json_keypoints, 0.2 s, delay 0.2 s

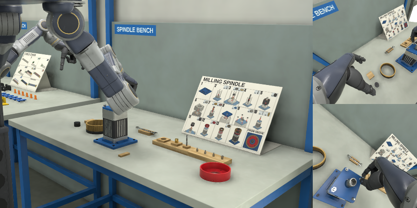R 476 -30 1039, 0 0 -100, 100 0 0, 0, tips 15 36 124, 16 56 126, 7 45 63, -10 43 56, -22 42 51. L 463 351 1150, -9 -33 -94, -97 26 0, 96, tips 15 8 124, 24 -102 126, 6 -102 125, -10 -40 66, -21 -40 59. Base. Camera -551 -1220 1382, 70 68 -22, 70 -71 1
{"right": {"points": [476.0, -30.7, 1159.0, 466.0, -30.5, 1039.0, 486.0, -30.5, 1039.0], "thumb": [15.4, 35.6, 123.8], "index": [16.0, 55.7, 125.7], "middle": [6.7, 44.8, 62.9], "ring": [-10.3, 43.0, 55.6], "little": [-21.9, 41.6, 50.6]}, "left": {"points": [474.6, 390.2, 1263.2, 407.7, 365.5, 1150.7, 519.2, 335.5, 1150.3], "thumb": [15.4, 8.2, 124.3], "index": [23.8, -102.2, 125.5], "middle": [6.2, -102.4, 125.4], "ring": [-9.8, -40.1, 66.2], "little": [-21.2, -39.6, 59.3]}, "base": [0.0, 0.0, 0.000]}

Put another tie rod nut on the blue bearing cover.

{"right": {"points": [468.6, -32.8, 1157.2, 464.5, -32.1, 1036.8, 484.9, -32.1, 1037.9], "thumb": [16.2, 44.7, 120.8], "index": [18.0, 45.7, 121.6], "middle": [6.7, 44.9, 63.4], "ring": [-10.6, 43.3, 55.3], "little": [-21.5, 41.6, 50.6]}, "left": {"points": [474.7, 390.4, 1263.0, 407.9, 365.7, 1150.6, 519.2, 335.8, 1150.1], "thumb": [15.4, 8.3, 124.3], "index": [23.7, -101.6, 125.3], "middle": [6.1, -103.1, 125.3], "ring": [-9.9, -40.6, 65.6], "little": [-21.8, -39.7, 58.8]}, "base": [0.2, 0.0, 0.000]}
